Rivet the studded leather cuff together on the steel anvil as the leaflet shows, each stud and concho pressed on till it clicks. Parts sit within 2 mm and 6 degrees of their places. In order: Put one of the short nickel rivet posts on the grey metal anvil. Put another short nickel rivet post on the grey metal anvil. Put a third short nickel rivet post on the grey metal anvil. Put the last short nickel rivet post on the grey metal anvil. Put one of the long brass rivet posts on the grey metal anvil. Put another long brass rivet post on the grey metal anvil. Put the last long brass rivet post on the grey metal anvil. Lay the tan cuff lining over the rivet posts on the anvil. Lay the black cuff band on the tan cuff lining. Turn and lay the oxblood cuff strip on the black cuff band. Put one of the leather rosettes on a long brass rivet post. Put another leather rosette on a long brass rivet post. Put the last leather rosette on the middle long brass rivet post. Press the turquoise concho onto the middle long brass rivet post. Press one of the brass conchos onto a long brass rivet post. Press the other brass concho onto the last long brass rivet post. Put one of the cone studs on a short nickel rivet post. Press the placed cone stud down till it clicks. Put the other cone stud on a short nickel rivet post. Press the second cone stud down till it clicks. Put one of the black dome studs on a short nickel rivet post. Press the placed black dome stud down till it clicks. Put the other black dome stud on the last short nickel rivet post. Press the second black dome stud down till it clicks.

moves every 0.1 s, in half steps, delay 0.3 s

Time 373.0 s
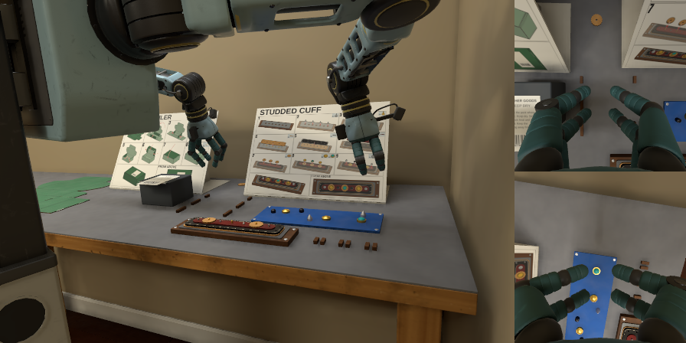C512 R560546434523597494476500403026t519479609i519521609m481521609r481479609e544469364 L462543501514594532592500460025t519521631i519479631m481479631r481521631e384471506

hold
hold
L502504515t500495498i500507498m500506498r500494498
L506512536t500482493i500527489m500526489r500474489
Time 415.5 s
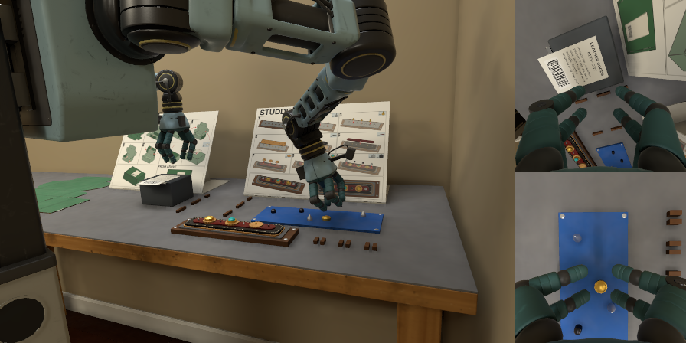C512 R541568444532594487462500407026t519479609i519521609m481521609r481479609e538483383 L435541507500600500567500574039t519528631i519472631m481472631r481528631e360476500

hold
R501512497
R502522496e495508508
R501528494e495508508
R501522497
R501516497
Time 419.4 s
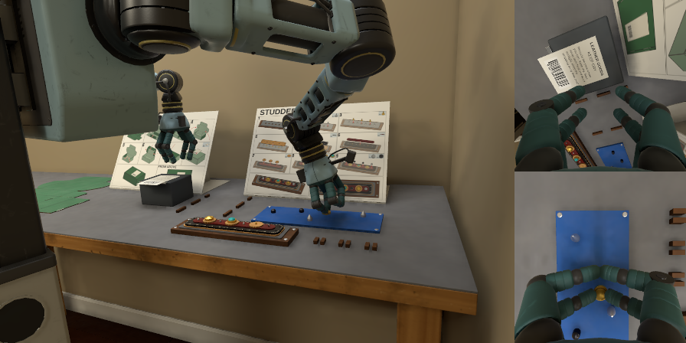C512 R541567443532594487462500407000t519494607i519506607m481513610r481487610e538482383 L435541507500600500567500574039t519528631i519472631m481472631r481528631e360476500

R394482457
R385490454t500502498i500497497m500493495r500507495
R382498450t500504497i500494495m500490493r500510493
R382502450i500494496
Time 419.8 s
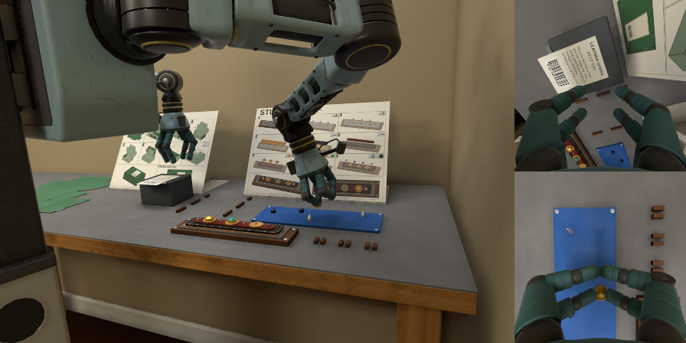C512 R531563440532594488462501407000t519493608i519507608m481513610r481487610e539480381 L435541507500600500567500574039t519528631i519472631m481472631r481528631e360476500

R393506456t500501500i500499500m500494496r500506496e486512530
R406508462t500499501i500501501m500496497r500504497
R430510470
R453510477t500499500i500501500
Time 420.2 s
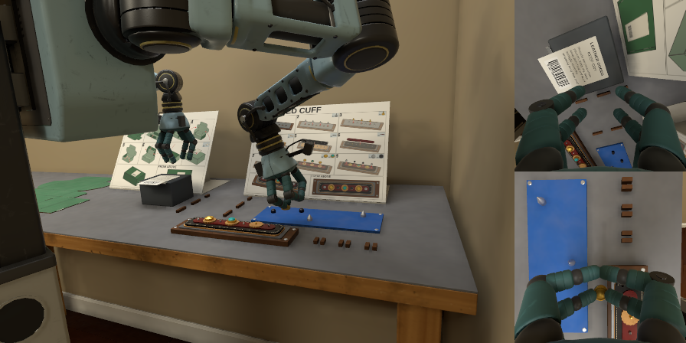C512 R512562432533594488462501407000t519494607i519506607m481513610r481488610e538482384 L435541507500600500567500574039t519528631i519472631m481472631r481528631e360476500

R475512487t500501500i500498499m500494497r500505497
R489514493t500503498i500495497m500491495r500508495
R496512498t500504497i500494496m500490493r500510493
R499508498t500502498i500497497m500492494r500508494
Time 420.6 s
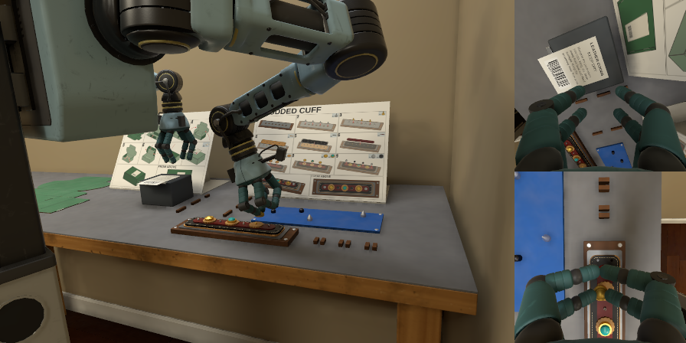C512 R501564427532594487462501407000t519492608i519507608m481513610r481488610e536484387 L435541507500600500567500574039t519528631i519472631m481472631r481528631e360476500

R501504497t500499500i500501500m500496497r500504497
R501502497
hold
hold
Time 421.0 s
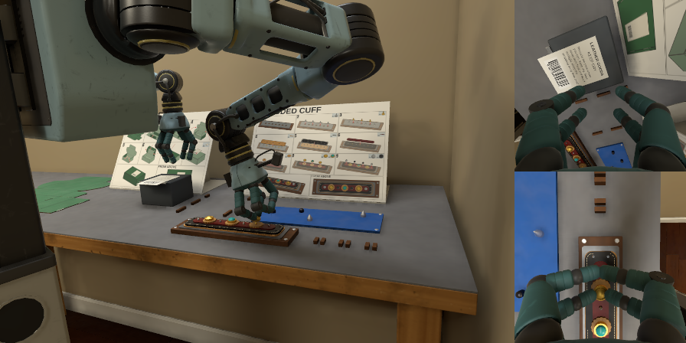C512 R500566427532594487462500408000t519493607i519506607m481513610r481487610e536485388 L435541507500600500567500574039t519528631i519472631m481472631r481528631e360476500

Rt500502499i500497498m500493495r500507495
Rt500504497i500494496m500490493r500510493
hold
Rt500501500i500499500m500494496r500506496
Rt500500501i500501501m500496497r500504497
Rt500499501i500502501
Ri500501500
hold
Rt500503498i500496497m500493495r500507495
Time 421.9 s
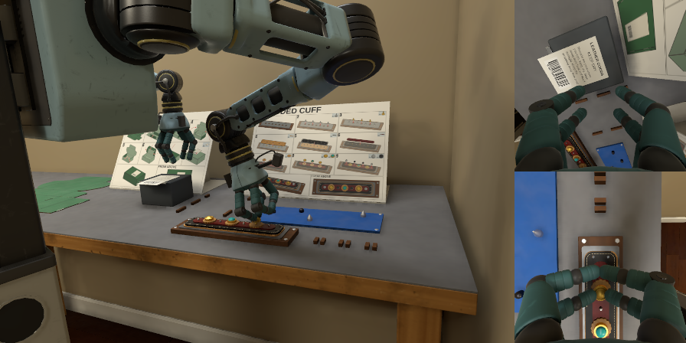C512 R500566427532594487462500407000t519492608i519507608m481513610r481488610e536485388 L435541507500600500567500574039t519528631i519472631m481472631r481528631e360476500

R499502498t500504497i500494496m500490493r500510493
hold
R499504498t500501500i500499500m500494497r500505497
R501504497t500499501i500501501m500496498r500504498
R501506497
R501506497m500496497
Rt500501499i500499499m500494496r500505497
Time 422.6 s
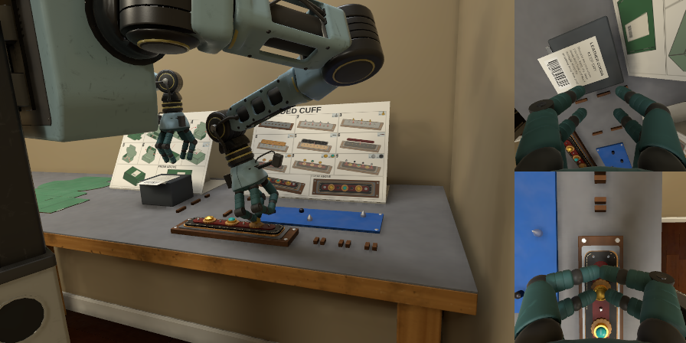C512 R500567427532594487462500407000t519493608i519506607m481513610r481488610e535485388 L435541507500600500567500574039t519528631i519472631m481472631r481528631e360476500

Rt500503498i500496497m500491494r500508494
Rt500504497i500494496m500490493r500510493
Rt500502499i500497498m500492495r500508495
Rt500499500i500501500m500496497r500504497
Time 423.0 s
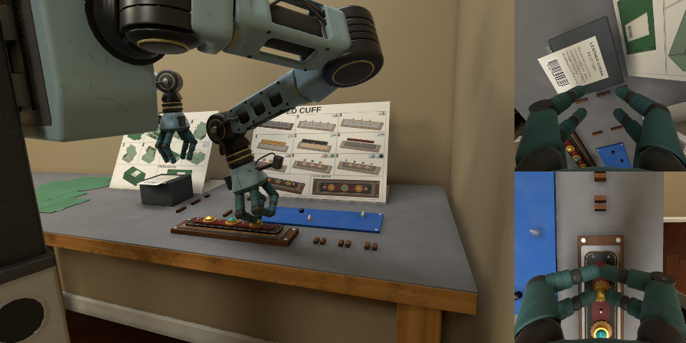C512 R500567427532594487462500407000t519493608i519506607m481513610r481487610e535486388 L435541507500600500567500574039t519528631i519472631m481472631r481528631e360476500

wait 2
R501504497t500501500i500499500m500494497r500505497
R501508497t500503498i500496497m500491494r500508494
R502518496t500504497i500494496m500490493r500510493
R504526495t500502499i500496498m500492495r500508495
R504532495t500499501i500501501m500496498r500504498
R506536494
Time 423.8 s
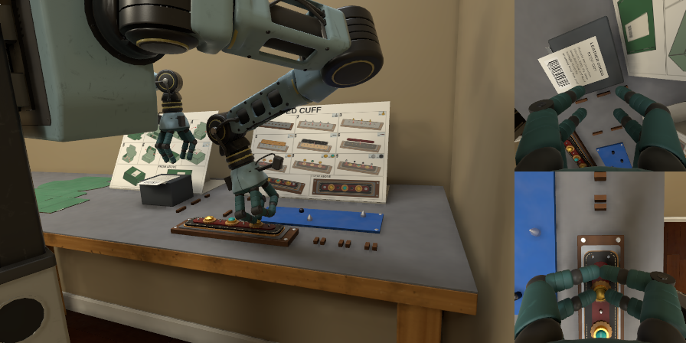C512 R500568427532594487462500407000t519494607i519506607m481513609r481487609e535486388 L435541507500600500567500574039t519528631i519472631m481472631r481528631e360476500

hold
L502500499
R504528495t500502498i500497498m500493500r500507500
Rt500504497i500494496m500490499r500510499
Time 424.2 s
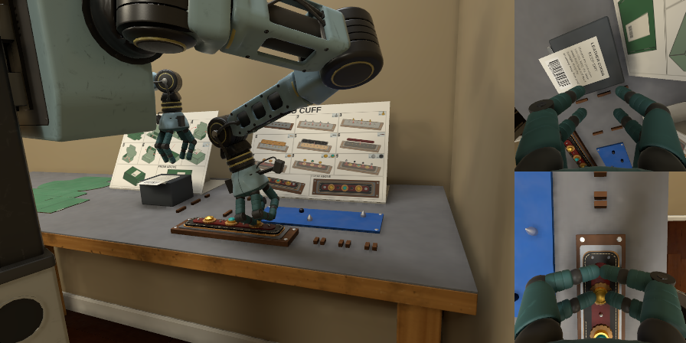C512 R500570427531594488462501407000t519492608i519507608m481514605r481487605e536487387 L435541507500600500567500574039t519528631i519472631m481472631r481528631e360476500

Rm500490499r500510499
Rt500501500i500499500m500494502r500506502
R502522496t500499501i500501501m500495503r500504503
R502510496
R500500496
R498492497t500501500i500499499m500495502r500505502
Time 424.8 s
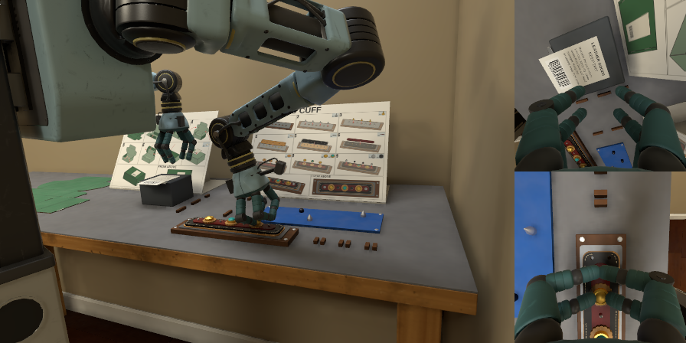C512 R500570427530595489462501407000t519493608i519506608m481514605r481487605e536487387 L435541507500600500567500574039t519528631i519472631m481472631r481528631e360476500

R499490498t500502499i500498499m500494500r500506500
R499490498
R498492497t500500499i500500499m500495499r500505499
Rr500504498
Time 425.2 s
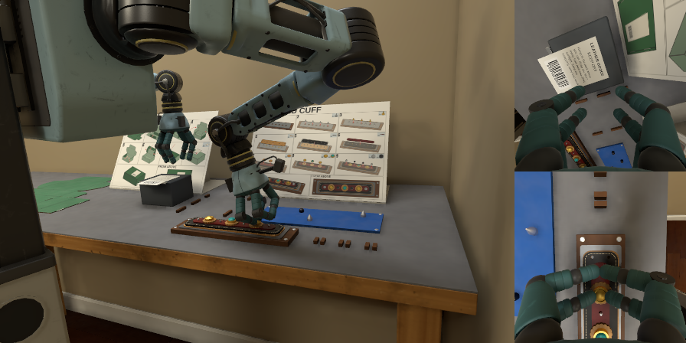C512 R500568427531594487462500407000t519493608i519506608m481513609r481487609e536486387 L435541507500600500567500574039t519528631i519472631m481472631r481528631e360477500

hold
Rt500501500i500499500m500495497r500505497
Rt500503498i500496497m500492494r500508494
Ri500495497m500491493r500509493
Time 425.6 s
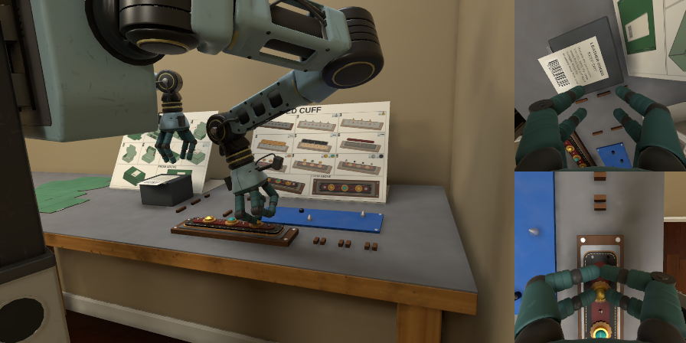C512 R500568427532594487462500407000t519493608i519507607m481513610r481487610e535486388 L435541507500600500567500574039t519528631i519472631m481472631r481528631e360476500

Rt500502499i500496498m500492494r500508494
Rt500499501i500501501m500496497r500504497
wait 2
Ri500501500m500497497r500503497
Rt500495501i500505501m500501498r500499498
Rt500489501i500511501m500506499r500494499
Rt500488501i500513501m500508500r500492500
Rr500493500
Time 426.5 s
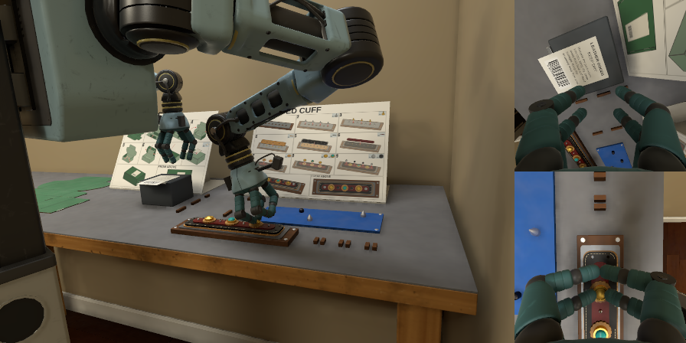C512 R500568427532594487462500407001t519491609i519508608m481513610r481487610e535486388 L435541507500600500567500574039t519528631i519472631m481472631r481528631e360476500

Rt500496500i500505500
hold
hold
hold
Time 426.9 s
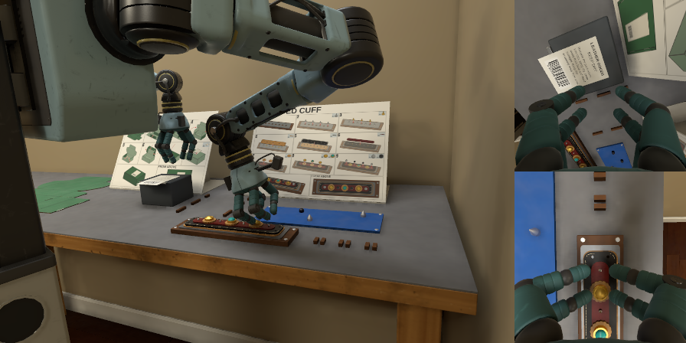C512 R500568427532594487462500407024t519480610i519520609m481520610r481480609e535486388 L435541507500600500567500574039t519528631i519472631m481472631r481528631e360476500

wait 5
R501498497
R501492497
R501478497
R502468499
R516472507
R533484515
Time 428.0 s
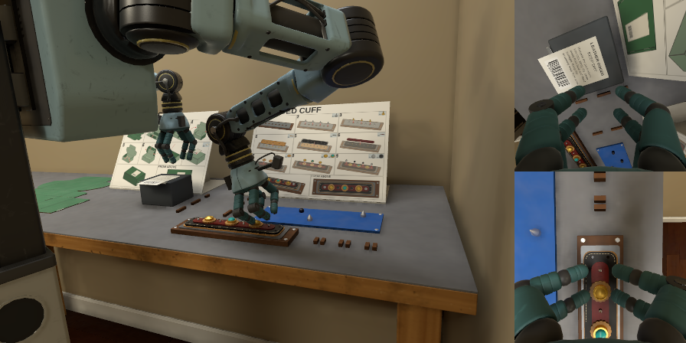C512 R500566427532594487462500408026t519479609i519521609m481521610r481479609e536485388 L435541507500600500567500574039t519528631i519472631m481472631r481528631e360476500

R563494529
R587498543
R605500553
R611502554
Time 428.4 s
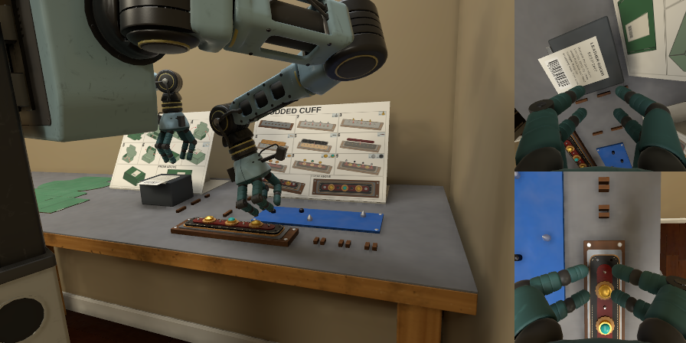C512 R505563429532594487462500407026t519479609i519521609m481521610r481479609e537483386 L435541507500600500567500574039t519528631i519472631m481472631r481528631e360476500

R603506549
R589510542e499496503
R563516529
R539518518502500499500
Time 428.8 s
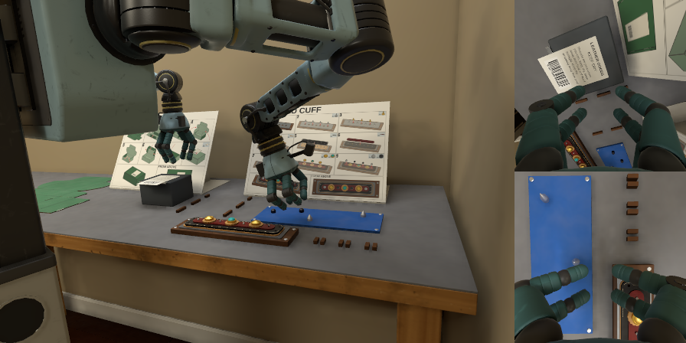C512 R522563438532594486462499408026t519479609i519521609m481521610r481479609e538482384 L435541507500600500567500574039t519528631i519472631m481472631r481528631e360476500

R520518509
R508518502
R502514499
hold
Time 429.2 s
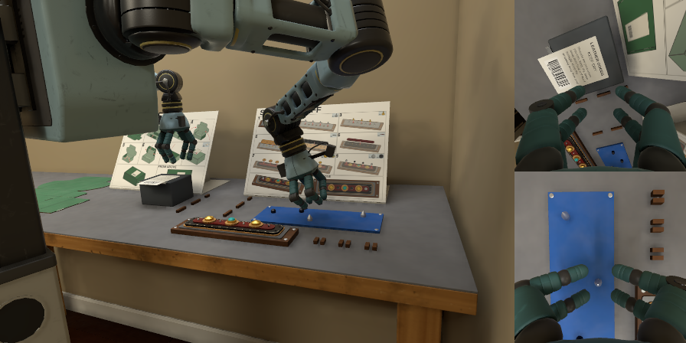C512 R531566443532594486462500408026t519479609i519521609m481521610r481479609e537482385 L435541507500600500567500574039t519528631i519472631m481472631r481528631e360476500

R499504498
hold
hold
hold
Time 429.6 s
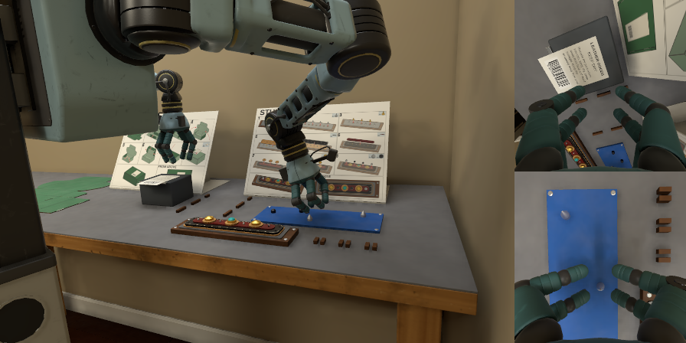C512 R531568443532594487462500408026t519479609i519521609m481521610r481479609e537483385 L435541507500600500567500574039t519528631i519472631m481472631r481528631e360476500

hold
R502510496
R504520495
R502524496
R501522497
R501516497
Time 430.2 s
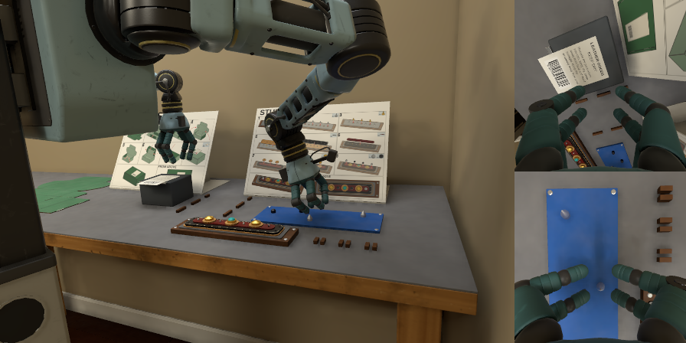C512 R531570443532594487462500408026t519479609i519521609m481521610r481479609e537484385 L435541507500600500567500574039t519528631i519472631m481472631r481528631e360476500

R501512497
hold
hold
hold
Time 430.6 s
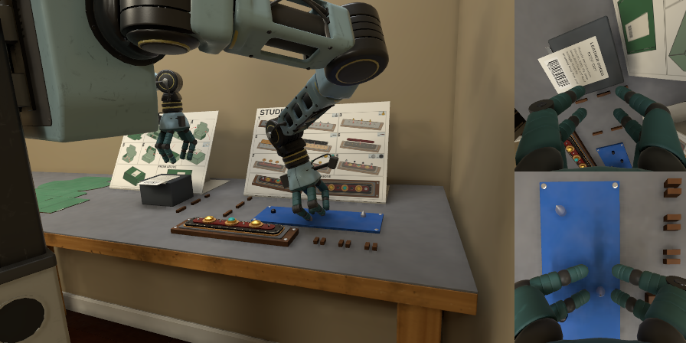C512 R531573443532594487462500408026t519479609i519521609m481521610r481479609e536486386 L435541507500600500567500574039t519528631i519472631m481472631r481528631e360476500

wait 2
Rt500505500i500495500m500494500r500505500
hold
Rt500505500i500495500r500505500
Rt500505500i500495500m500494500r500505500
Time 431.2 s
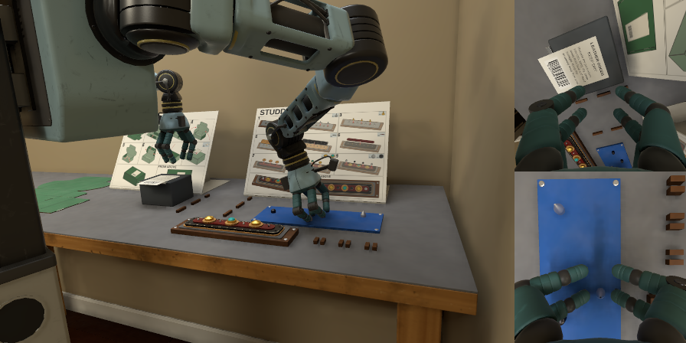C512 R531573443532594487462500408021t519482609i519519609m481519610r481481609e536486386 L435541507500600500567500574039t519528631i519472631m481472631r481528631e360476500

Rt500505500i500495500m500494500r500505500
Rt500505500i500495500m500494500r500505500
Rt500505500i500495500m500494500r500505500
Rt500505500i500495500m500494500r500505500
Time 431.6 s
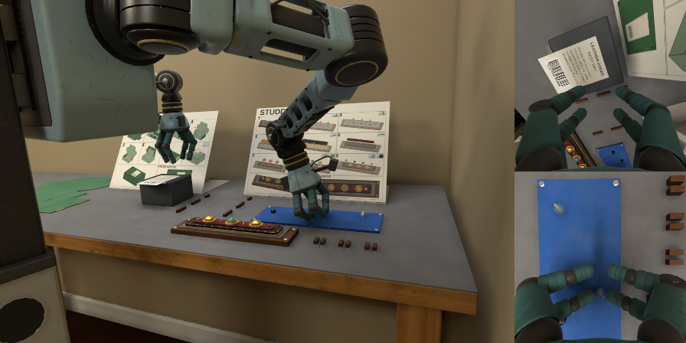C512 R531573443532594487462500408010t519487609i519514609m481513610r481486609e536486386 L435541507500600500567500574039t519528631i519472631m481472631r481528631e360476500

Rt500505500i500495500m500500499r500499500
Rt500504500i500495500r500499500
Rt500501499i500499499m500496497r500503498
Rt500500498i500499498r500504498
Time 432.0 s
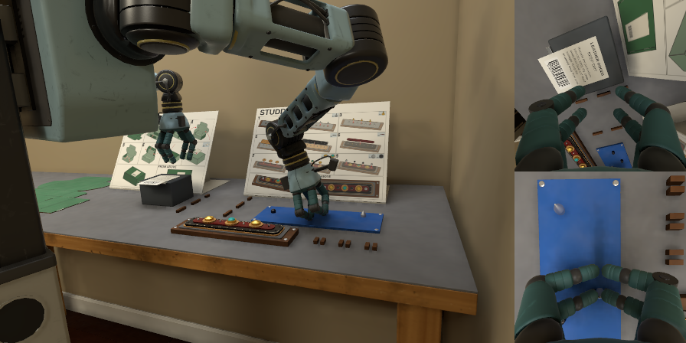C512 R531573443532594487462500408000t519493609i519508609m481509610r481489610e536486386 L435541507500600500567500574039t519528631i519472631m481472631r481528631e360476500

Rr500504498
hold
hold
R501496497
R499492498
